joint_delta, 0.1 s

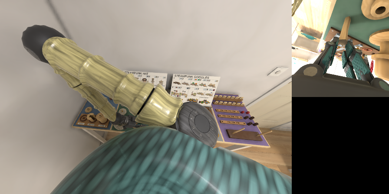R joints 110 -12 2 129 -46 -34 15, 313 -279 81, -54 -54 -64, 72 -69 -3, 20. Torso joints 807. Base. Camera 97 -58 848, 38 -47 -79, -78 -63 0

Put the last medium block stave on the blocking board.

R506503502502503496498494 B500500500
